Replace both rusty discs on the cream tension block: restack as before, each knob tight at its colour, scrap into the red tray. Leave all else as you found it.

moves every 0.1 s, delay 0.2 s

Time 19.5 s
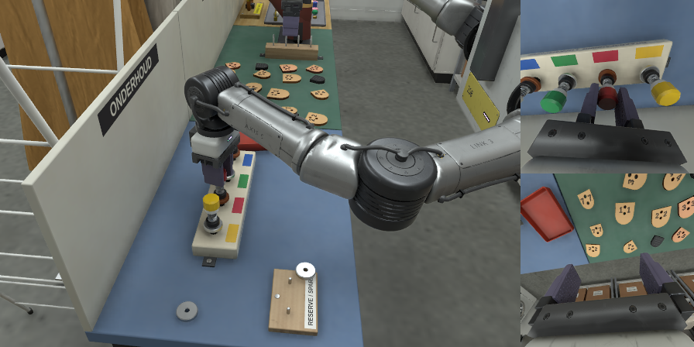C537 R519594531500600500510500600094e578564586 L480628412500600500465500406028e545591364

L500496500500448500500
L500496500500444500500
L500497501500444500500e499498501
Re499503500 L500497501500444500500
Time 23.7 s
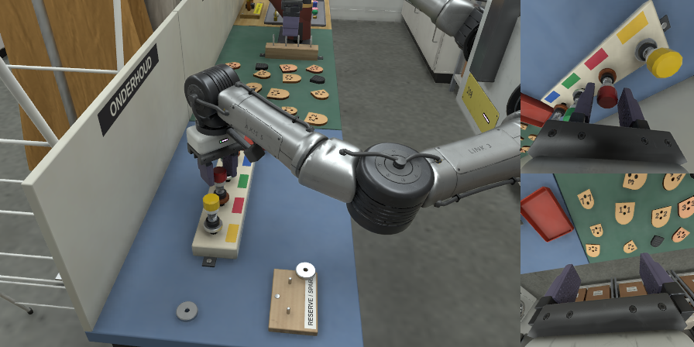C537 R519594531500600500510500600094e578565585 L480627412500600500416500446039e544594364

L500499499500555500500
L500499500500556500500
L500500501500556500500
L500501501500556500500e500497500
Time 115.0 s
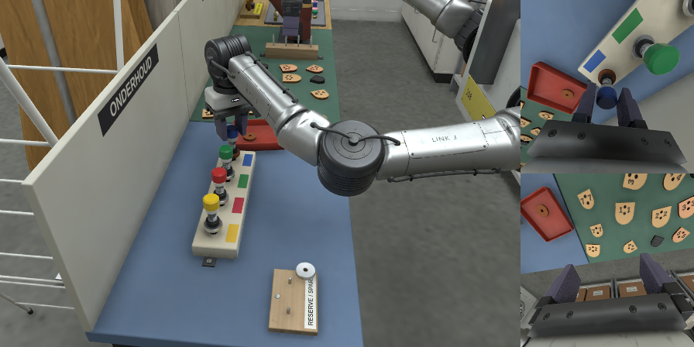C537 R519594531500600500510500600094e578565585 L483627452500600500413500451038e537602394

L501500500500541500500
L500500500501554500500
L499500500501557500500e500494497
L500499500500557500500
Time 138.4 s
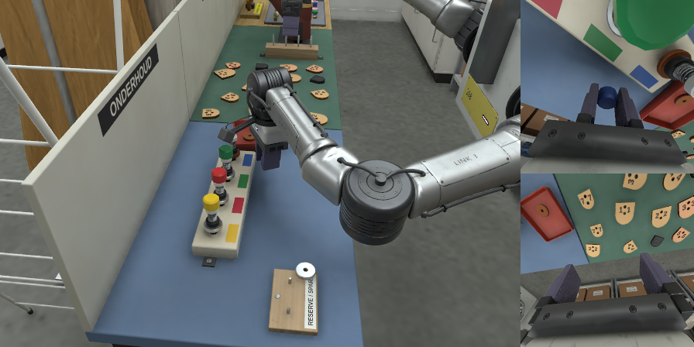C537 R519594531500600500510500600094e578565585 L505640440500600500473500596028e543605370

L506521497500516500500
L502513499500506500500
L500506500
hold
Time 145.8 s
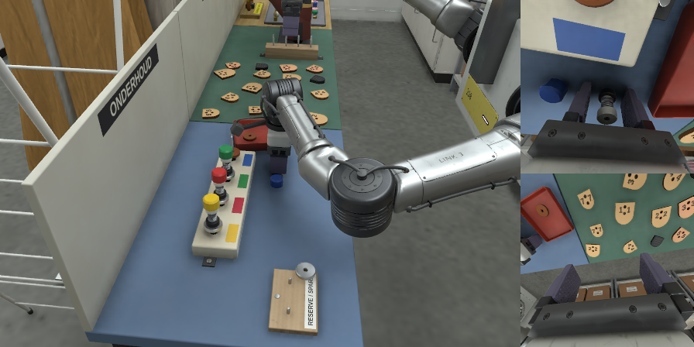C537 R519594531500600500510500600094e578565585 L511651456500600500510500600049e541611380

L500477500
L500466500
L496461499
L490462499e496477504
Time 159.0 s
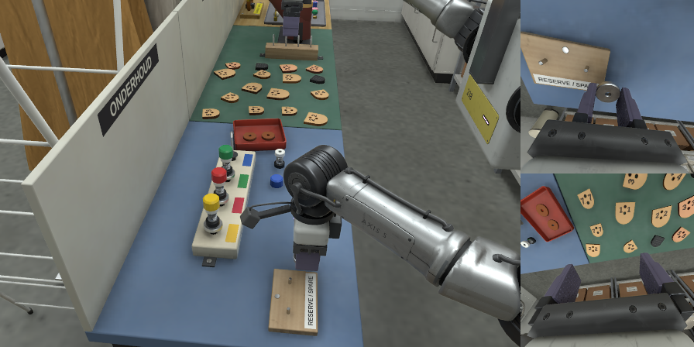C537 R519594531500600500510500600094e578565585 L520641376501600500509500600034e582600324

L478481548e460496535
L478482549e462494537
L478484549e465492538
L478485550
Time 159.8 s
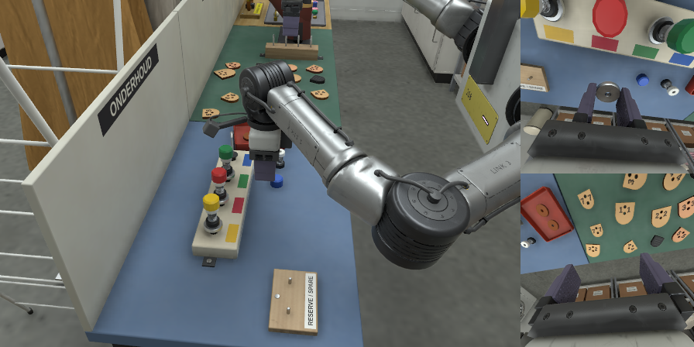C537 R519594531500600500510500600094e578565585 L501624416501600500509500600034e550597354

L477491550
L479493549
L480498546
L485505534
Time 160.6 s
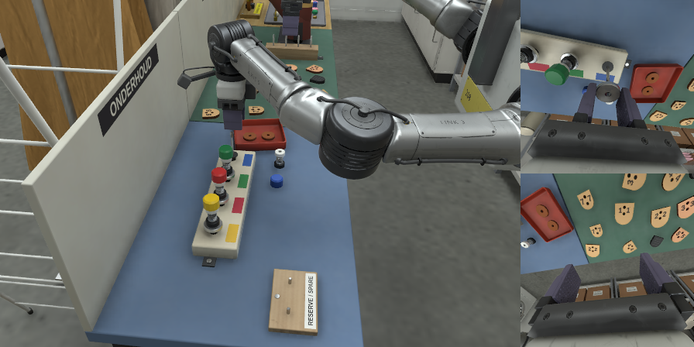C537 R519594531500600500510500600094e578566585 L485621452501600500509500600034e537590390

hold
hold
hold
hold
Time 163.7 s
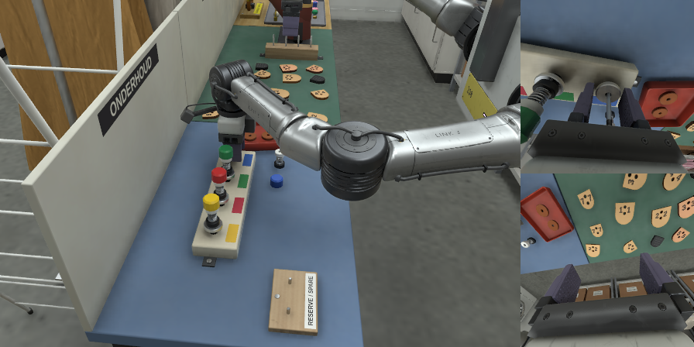C537 R519594531500600500510500600094e578565586 L485641451501600500509500600044e537600389

L500478500
L500467500
L500460500e498476502
L500460500
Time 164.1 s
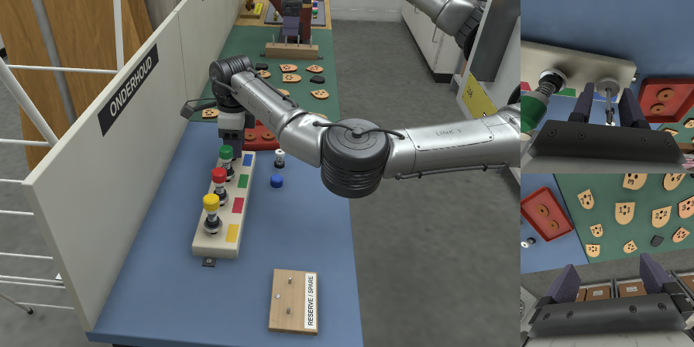C537 R519594531500600500510500600094e578565586 L485636451501600500509500600041e537598389

L508472501
L521491504
L533511505
L541522506
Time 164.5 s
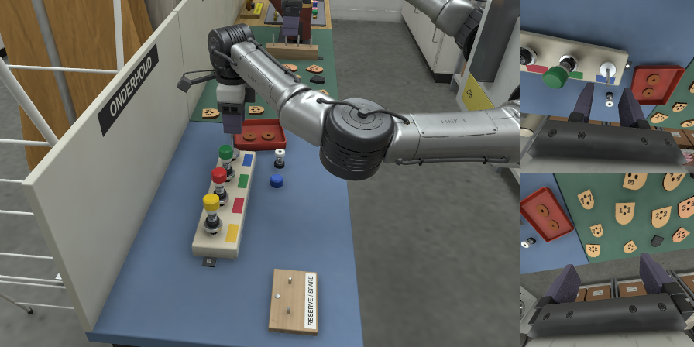C537 R519594531500600500510500600094e578565585 L486621452500600500509500600041e537589389

L542527505500500500500
L539528505
L532526505e503514491
L521521503e502510495
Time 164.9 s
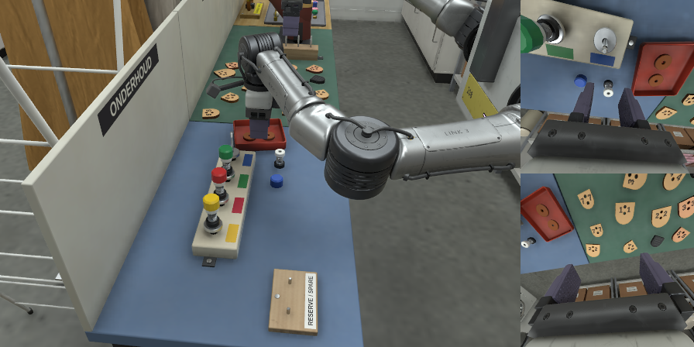C537 R519594531500600500510500600094e578565585 L502628454500600500509500600041e538595382

L511513501e501507498
L503505501e500501500
hold
L500500500
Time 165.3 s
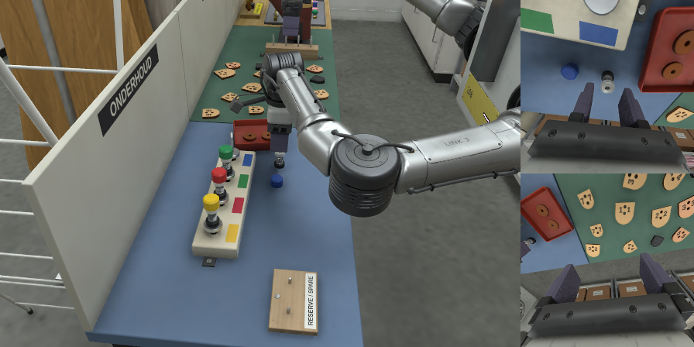C537 R519594531500600500510500600094e578565586 L511637455500600500509500600041e539600379

hold
hold
hold
hold
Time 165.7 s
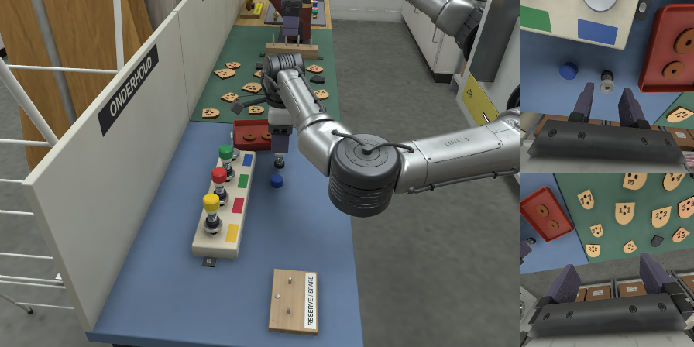C537 R519594531500600500510500600094e578565585 L511637456500600500509500600041e539599379

L500505500
L500512500
L500518500
L501521500
L501522500
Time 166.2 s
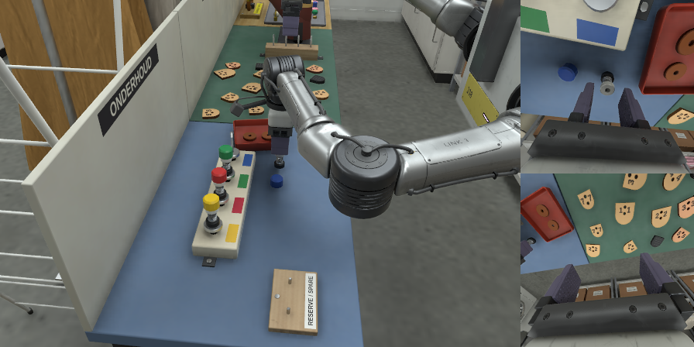C537 R519594531500600500510500600094e578565585 L511639456500600500509500600041e539601379

L501521500
L500516500
L500510500
L500505500
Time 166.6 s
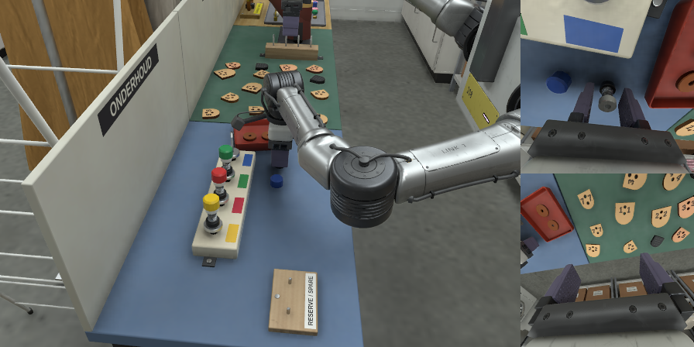C537 R519594531500600500510500600094e578565585 L512648455500600500509500600041e540606379

hold
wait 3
L500499500500500500460
hold
L500500500
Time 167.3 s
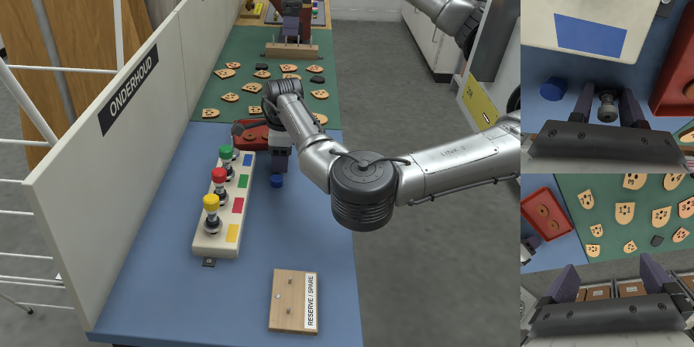C537 R519594531500600500510500600094e578565585 L512651456500600500509500600041e540607379

hold
hold
hold
L500498500
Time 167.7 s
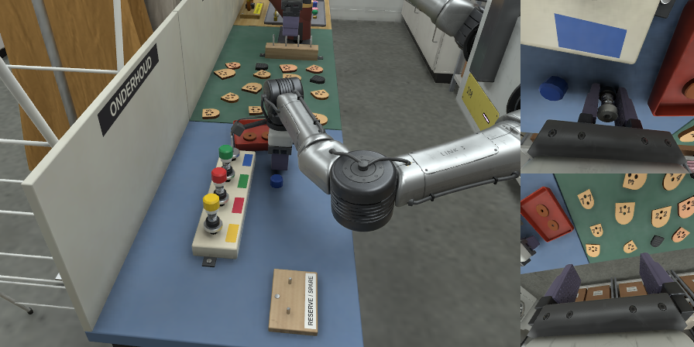C537 R519594531500600500510500600094e578565585 L512651456500600500509500600025e540607379

L499493500
L496487499
L490482499
L483476498
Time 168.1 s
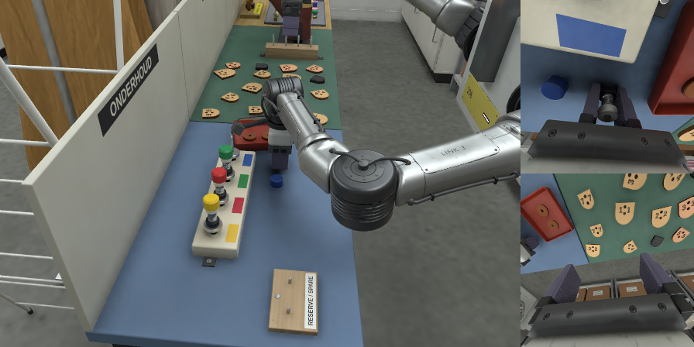C537 R519594531500600500510500600094e578565585 L512650456500600500509500600024e540606379

L477470497
L473467497
L470467497
L469468496
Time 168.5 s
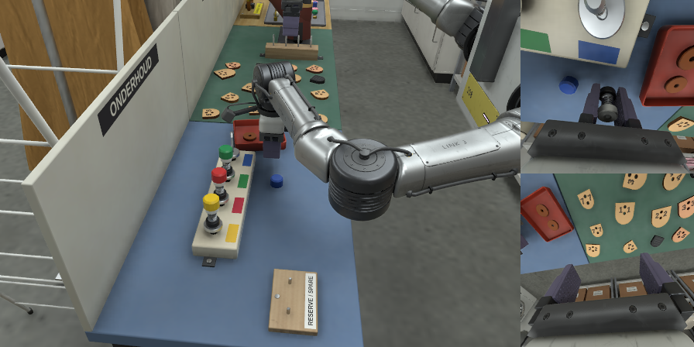C537 R519594531500600500510500600094e578565585 L504638454501600500509500600024e539599382

L469469496
L471474496
L474481497
L480491497e499489510
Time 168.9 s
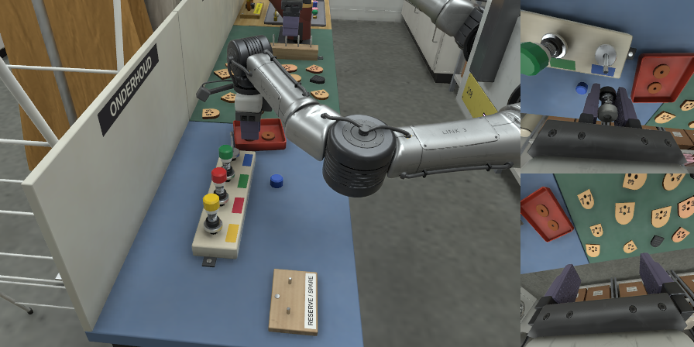C537 R519594531500600500510500600094e578565585 L493627453501600500509500600024e537594386

L489501499
L495505499
L499504500
hold
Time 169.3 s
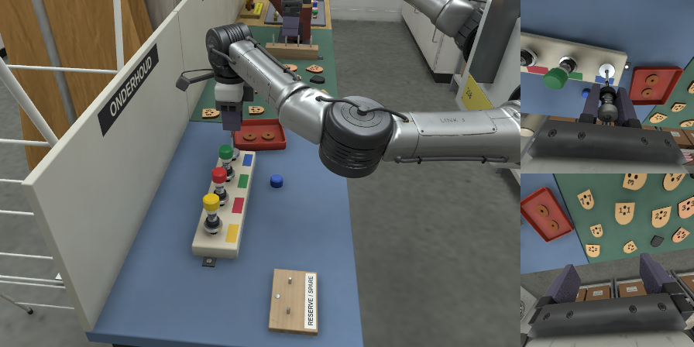C537 R519594531500600500510500600094e578565585 L484622452501600500509500600024e537590391

hold
hold
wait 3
L500503500
L499507500
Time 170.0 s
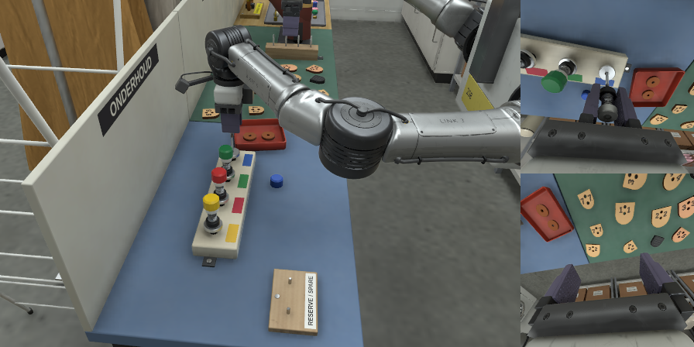C537 R519594531500600500510500600094e578565585 L484623452500600500509500600024e537590391

L499509500
L500508500
hold
hold
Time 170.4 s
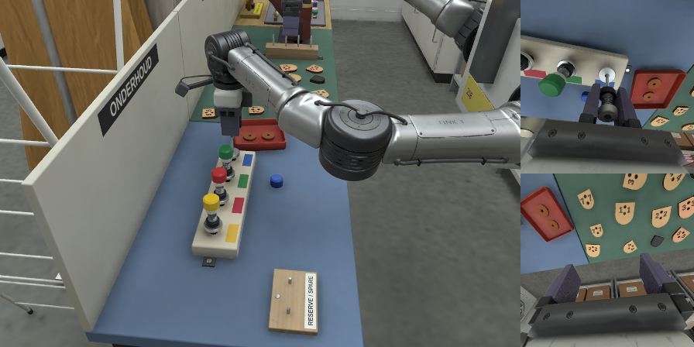C537 R519594531500600500510500600094e578565585 L484625452501600500509500600024e537591391

L500500500
hold
L500501500
L500505500
L500510500
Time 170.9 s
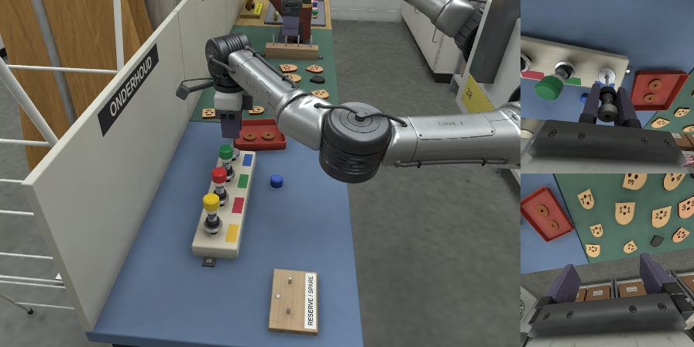C537 R519594531500600500510500600094e578565585 L484627452500600500509500600024e537592390

L500514500
L500516500
L500517500
L500516500
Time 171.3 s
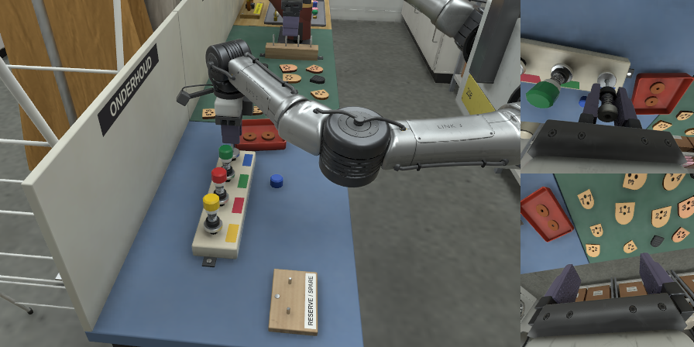C537 R519594531500600500510500600094e578565585 L484631452500600500509500600024e537594390

L500514500
L500511500
L500506500
hold
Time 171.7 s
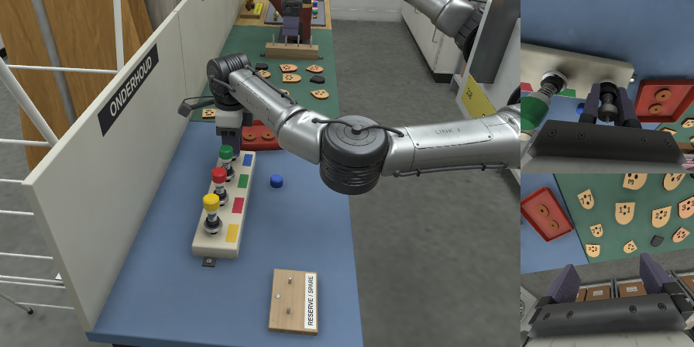C537 R519594531500600500510500600094e578565585 L484637452501600500509500600024e537597390

hold
L500502500500500500520
hold
hold
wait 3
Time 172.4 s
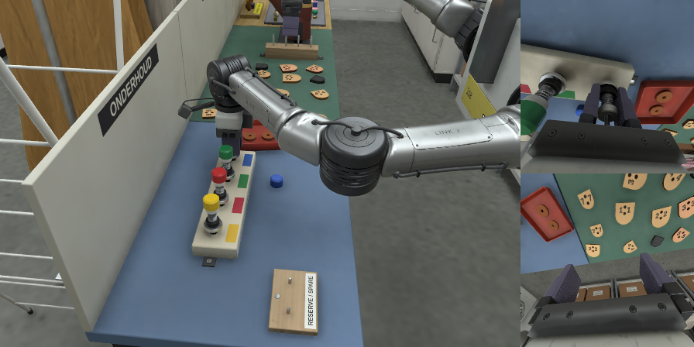C537 R519594531500600500510500600094e578565585 L484638452501600500509500600024e537598390

hold
hold
L500495500
L500487500
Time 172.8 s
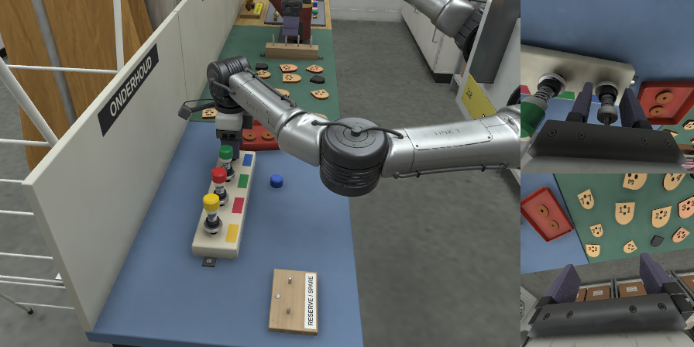C537 R519594531500600500510500600094e578565585 L484638452500600500509500600044e537598390

L500475500
L500464500e499478501
L502458499
L505460496
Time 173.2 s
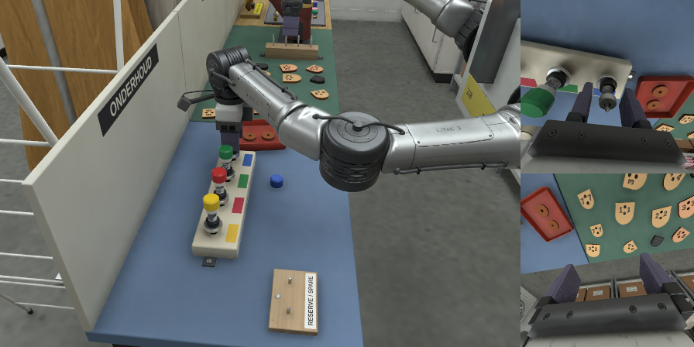C537 R519594531500600500510500600094e578565585 L484629452500600500509500600044e537593390

L516477491
L529501483
L538522478
L539533477
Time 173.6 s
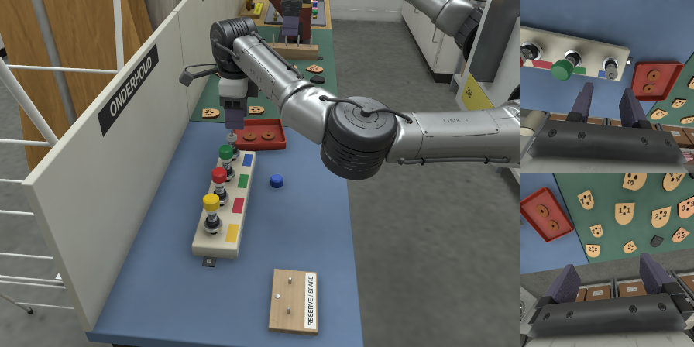C537 R519594531500600500510500600094e578565585 L488618449500600500509500600044e537588387

L536538480
L531541483e512519470
L524537487e511516476
L515528492
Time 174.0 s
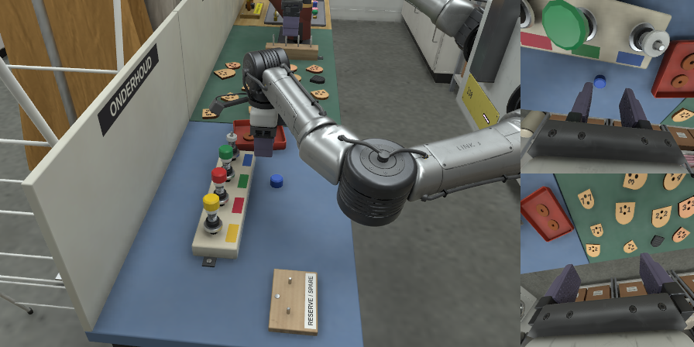C537 R519594531500600500510500600094e578565585 L504632441500600500509500600044e542596371

L507517496
L502508499
hold
hold
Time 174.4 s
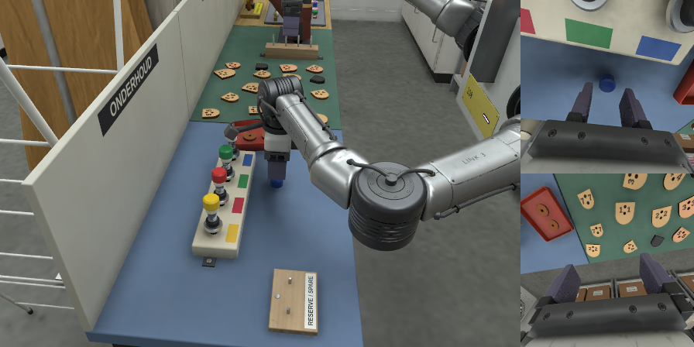C537 R519594531500600500510500600094e578565585 L509642438500600500509500600044e545602364

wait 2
L500505500
L500511500
L500517500
L500518500
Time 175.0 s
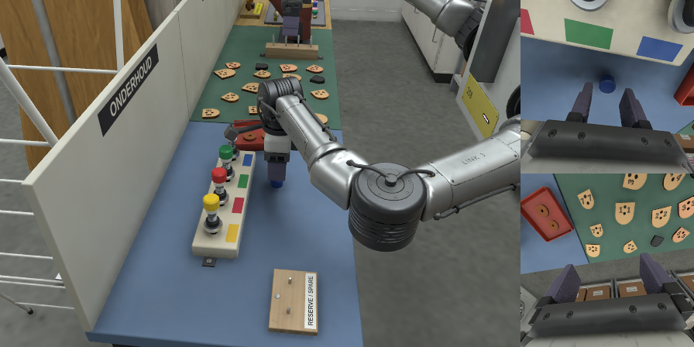C537 R519594531500600500510500600094e578565585 L509643438500600500509500600044e545602364

L500514501
L500509500
L499505500
hold
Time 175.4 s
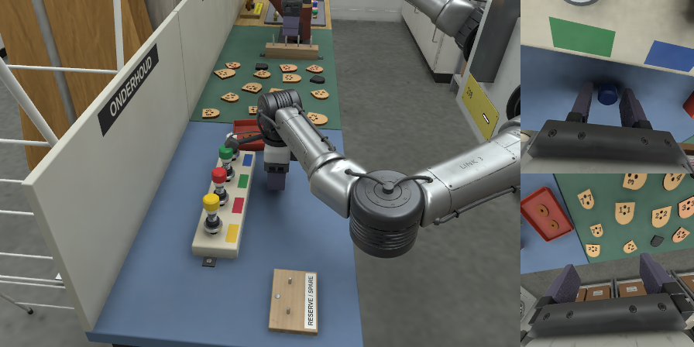C537 R519594531500600500510500600094e578565585 L509650438501600500509500600044e546606364

L500500500
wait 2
L500500500500500500460
L500500500500500500460
L500500500500500500460
hold
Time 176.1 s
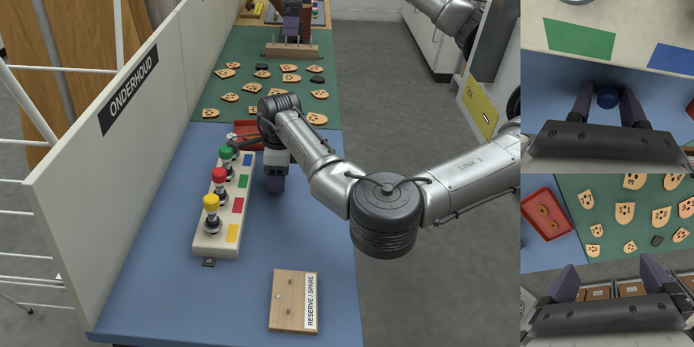C537 R519594531500600500510500600094e578565585 L509651438500600500509500600044e546607364

L500500500500500500465
hold
L500499500
L499493501500496500500
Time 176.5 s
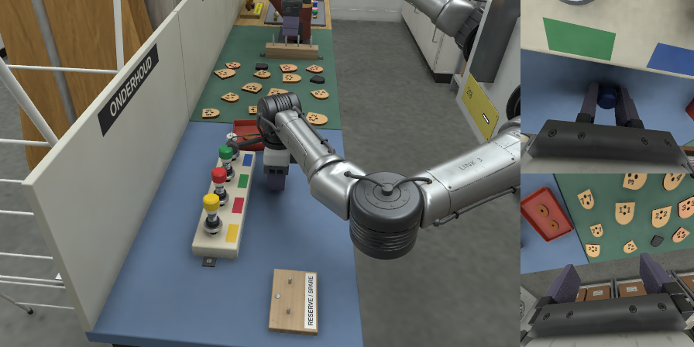C537 R519594531500600500510500600094e578565585 L509651438500600500509500600028e546607364

L497485502500490500500
L491477505500476500500
L486473508500462500500
L483473510500453500500e492486515
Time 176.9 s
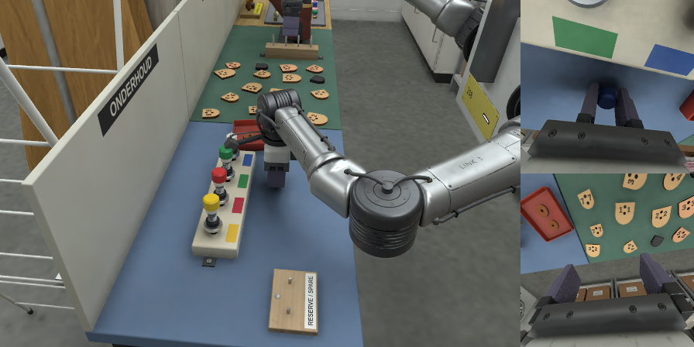C537 R519594531500600500510500600094e578565585 L509648438500600500503500600028e545605365

L482475510500450500500
L482478510499449500500
L483480510499448500500
L483481510500448501500
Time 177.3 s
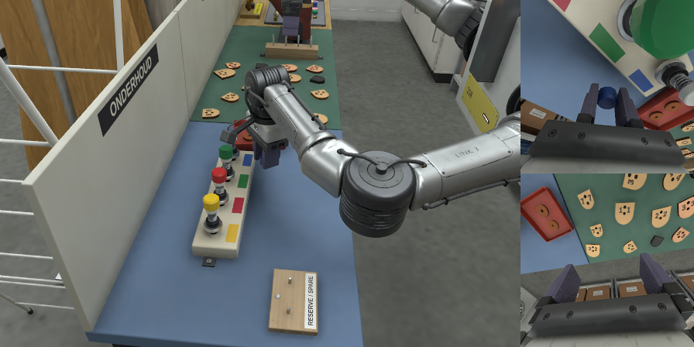C537 R519594531500600500510500600094e578565585 L502637441500600500444500583028e542600371

L482481510500448501500e494489518
L480480511500448500500e494488521
L480480512500451500500e494488523
L485486509500466500500e496491517
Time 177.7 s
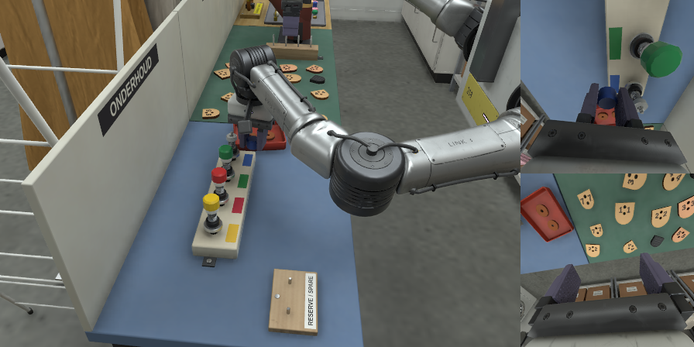C537 R519594531500600500510500600094e578565585 L495629445500600500402500522028e539597379

L491493505500481501500
L495496502500490501500
L495496503500492500500
L494496503500492500500
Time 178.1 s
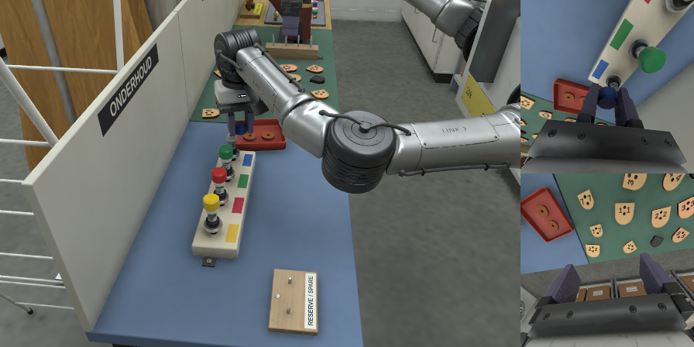C537 R519594531500600500510500600094e578565585 L488623449500600500404500471028e537593386

L494496504500491500500
Re500499500 L495494506500493501500e498507512
L495493507500493501500e499531522
L495499502500492500500e500543526
